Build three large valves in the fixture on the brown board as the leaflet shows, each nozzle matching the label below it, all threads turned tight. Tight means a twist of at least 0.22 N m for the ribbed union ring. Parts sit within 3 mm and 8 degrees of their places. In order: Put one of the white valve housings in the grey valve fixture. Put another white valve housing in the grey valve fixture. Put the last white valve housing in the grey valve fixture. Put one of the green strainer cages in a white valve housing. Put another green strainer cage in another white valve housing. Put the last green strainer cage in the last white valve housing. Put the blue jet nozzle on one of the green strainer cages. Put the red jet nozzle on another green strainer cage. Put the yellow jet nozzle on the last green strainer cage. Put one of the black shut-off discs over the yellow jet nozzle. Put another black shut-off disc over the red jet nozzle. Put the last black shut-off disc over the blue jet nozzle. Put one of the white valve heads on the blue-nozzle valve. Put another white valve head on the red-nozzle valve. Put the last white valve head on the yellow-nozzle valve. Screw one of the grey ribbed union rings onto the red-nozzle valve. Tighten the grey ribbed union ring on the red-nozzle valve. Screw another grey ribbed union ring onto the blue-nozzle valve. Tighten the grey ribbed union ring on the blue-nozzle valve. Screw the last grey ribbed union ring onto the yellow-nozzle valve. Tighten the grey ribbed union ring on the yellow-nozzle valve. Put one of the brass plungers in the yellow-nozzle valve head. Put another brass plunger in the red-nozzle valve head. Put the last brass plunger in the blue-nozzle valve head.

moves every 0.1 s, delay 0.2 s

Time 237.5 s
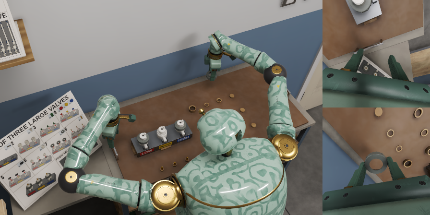C551 R564807549500600500500500400052e620757503 L453806454500600500481500402062e427767390

B492514500
hold
R502500501
hold
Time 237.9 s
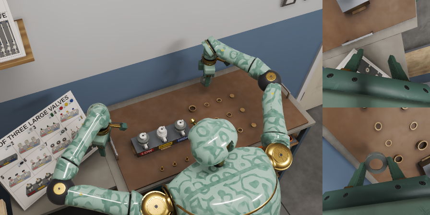C551 R558806541500600500501500400052e613756494 L447806446500600500481500402062e420767380

hold
R500499499
hold
hold
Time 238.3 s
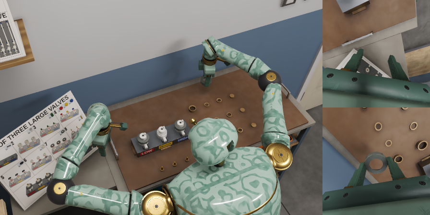C551 R558806541500600500501500400052e613756493 L447806446500600500482500402062e420767380

hold
R499499498
R494498492
R487498483
R480497473
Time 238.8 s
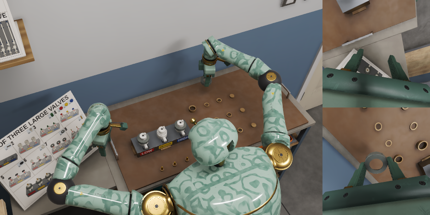C551 R558807541500600500500500400052e613756493 L447806446500600500481500402062e420767380

R473497466
R470498462
R468499460
R468500458
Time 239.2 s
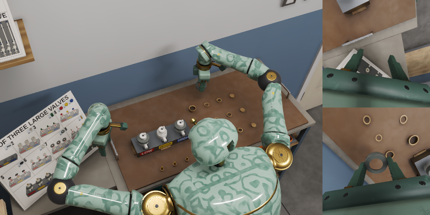C551 R550806530500600501500501400052e611755493 L447806446500600500481500402062e420767380

R467500458
R467500459
R467501459
R468501458
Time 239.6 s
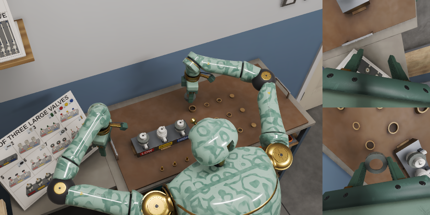C551 R535806513500600501500501400052e604754493 L447806446500600500481500402062e420767380

R468501458
R468501459
R468501460
R471502463
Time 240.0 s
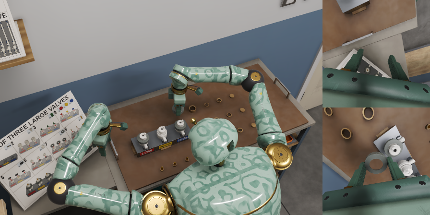C551 R521806496500600501500501400052e593754491 L447806446500600500481500402062e420767380

R475502468
R482502477
R489502485
R495501493
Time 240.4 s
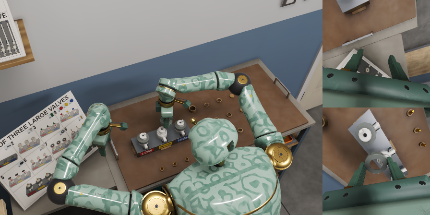C551 R508807480500600501501501400052e579754487 L447806446500600500481500402062e420767380

hold
hold
hold
R500504499499500500500
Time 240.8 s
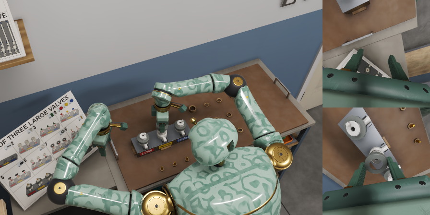C551 R505808476500600501500501400052e576755486 L447806446500600500481500402062e420767380

R500508498
R500510499
R500510499
R501510499
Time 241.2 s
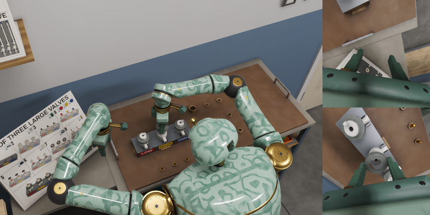C551 R504810476500600500500500400052e576756486 L447806446500600500481500402062e420767380

R501509500
R500508500
R500508499
R500506499
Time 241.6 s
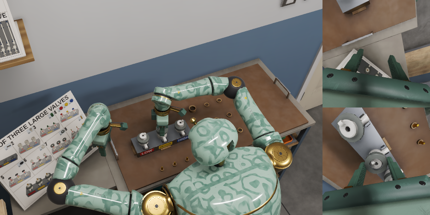C551 R504815476500600500500500400052e576759487 L447806446500600500481500402062e420767380

R500504500
R500503500
R501503499
R501501499
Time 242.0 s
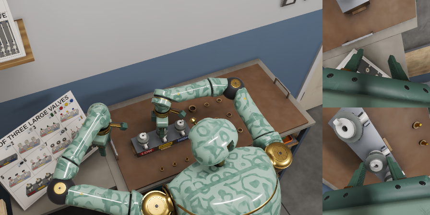C551 R504817476500600500500500400052e575760488 L447806446500600500481500402062e420767380

hold
hold
R501500500500508500500
R501500500500518500500
R500500499500532500500
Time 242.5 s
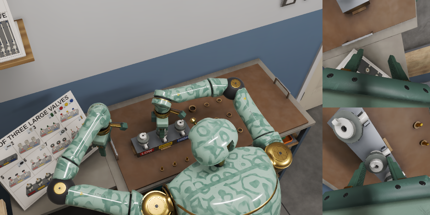C551 R504818476500600500500500400052e576761488 L447806446500600500481500402062e420767380

R500500499499544500500e498510502
R500500499499549500500
R500500499499550500500
R500500499499550500500
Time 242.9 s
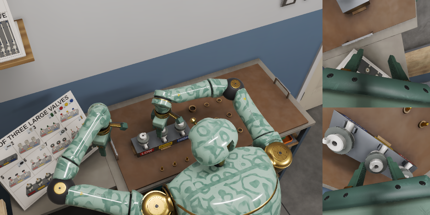C551 R504818476500600500457500410052e575763488 L447806446500600500481500402062e420767380

R500500499499550500500
R500500499499549500500
R500500499499550500500
R500500499500550500500
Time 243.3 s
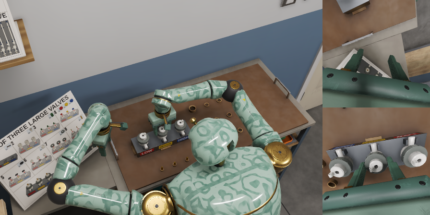C551 R504818476500600500407500464052e575766489 L447806446500600500481500402062e420767380

R500500499500550500500
R500500499499549501500e499514502
R500500499499550501500
R499500499500550500500
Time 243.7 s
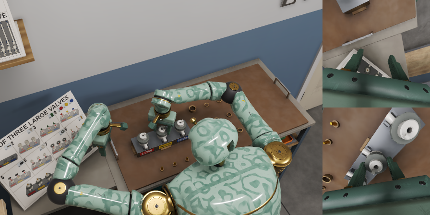C551 R505818476501600500407501538052e575769489 L447806446500600500481500402062e420767380

R499500499500550500500
R500500499500550500500
R500500500499548501500
R500500500499537501500
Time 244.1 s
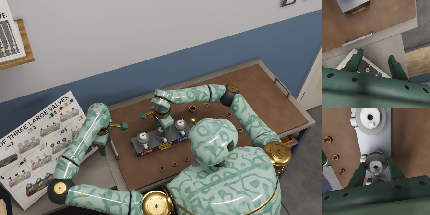C551 R505818476501600500458500591052e574774490 L447806446500600500481500402062e420767380

R500500500500524500500
R500500500500512500500
hold
hold
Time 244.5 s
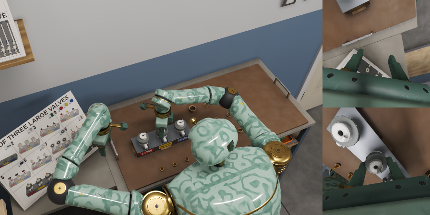C551 R505818476500600500513500599052e574778490 L447806446500600500481500402062e420767380

R500500500500500500511
hold
hold
R500499499
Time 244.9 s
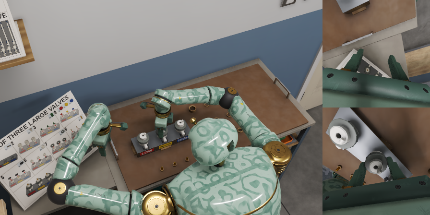C551 R505818476500600499516501599054e574778490 L447806446500600500481500402062e420767380

R500499499501498500500
R500499499501487500500
R500500499500473500500
R501499500500459501500
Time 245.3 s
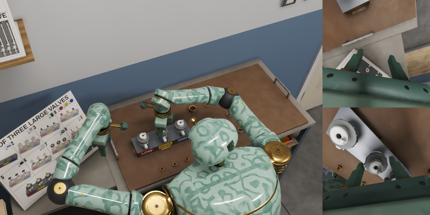C551 R504819476500600500515500599063e573778490 L447806446500600500481500402062e420767380

R501499500500450501500
R500499499501447500500e502492500
R500500499501446500500
R500499499500446500500
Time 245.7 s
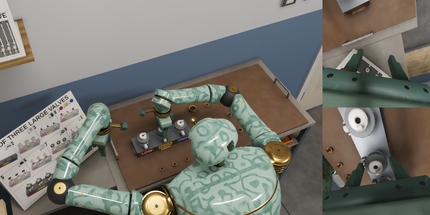C551 R504818476500600500460500591063e575774490 L447806446500600500481500402062e420767380

R501499500500446500500
R500499500501446500500
R500500499501445501500
R500499499500446501500
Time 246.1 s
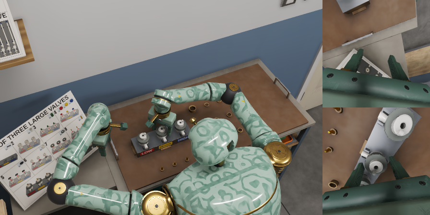C551 R504819476500600500406500533063e575770489 L447806446500600500481500402062e420767380

R501499500500446500500
R501499500501446500500
R500500500501446500500
R500499500500446500500
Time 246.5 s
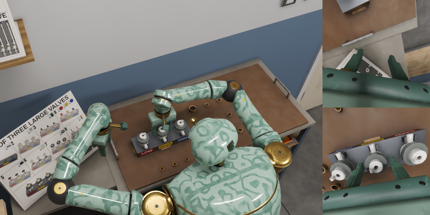C551 R504818476500600500411500454063e575765489 L447806446500600500481500402062e420767380

R500499499500445500500
R500499499500445501500
R501500499500445501500e501498500
R501499500501446500500
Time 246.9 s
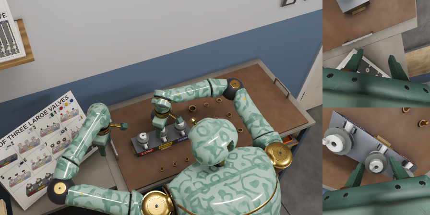C551 R504818476500600500473500404063e575761488 L447806446500600500481500402062e420767380

R501499500501446500500
R500499499500446500500
R500500499500446500500
R500500500500446500500
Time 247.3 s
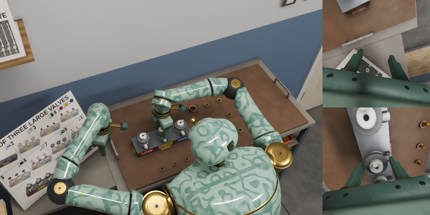C551 R504818476500600500553500415063e576759487 L447806446500600500481500402062e420767380

R500499500500446500500
R501499499500446500500
R501500499501446500500
R500499500500446500500
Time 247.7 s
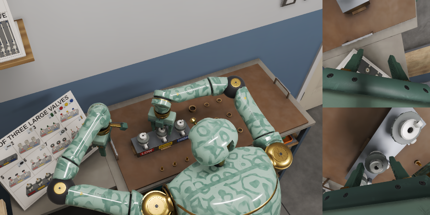C551 R504819476500600500598500480063e575757486 L447806446500600500481500402062e420767380

R500499500500447500500
R500500500500455501500
R501500499500466500500
R501499499500481500500
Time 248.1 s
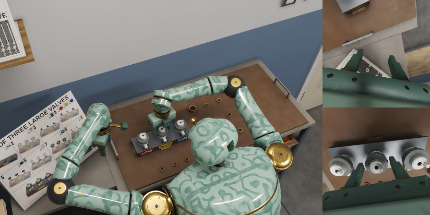C551 R504819476500600500582500558063e575755486 L447806446500600500481500402062e420767380

hold
R500499500500499500500
R500499500501500500460
R500499499501500500460
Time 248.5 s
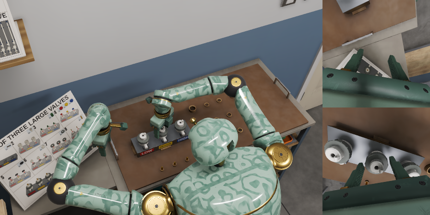C551 R504819476500600499559501581063e575754486 L447806446500600500481500402062e420767380

R501499499500500500460
R501500500500500500490
R500500500500502500490
R500500500500509500490
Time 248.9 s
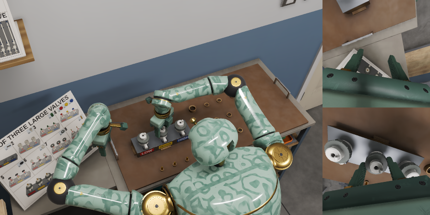C551 R504818476500600500559500581052e575754485 L447806446500600500481500402062e420767380

R500501499500518500500
R500501499500533500500
R500501499499546500500e501507503
R500501499499552500500
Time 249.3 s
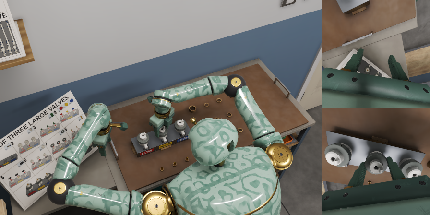C551 R504818476500600500569500572052e575754485 L447806446500600500481500402062e420767380

R501500499499553500500
R500500499499553500500
R500500499499553500500
R500500499500553500500
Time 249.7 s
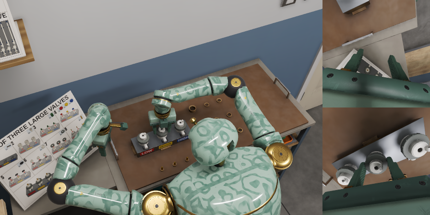C551 R504819476500600500599500517052e575756486 L447806446500600500481500402062e420767380

R500500499500553500500
R500500499499553500500
R500500499499553501500e502510504
R500500499500553500500
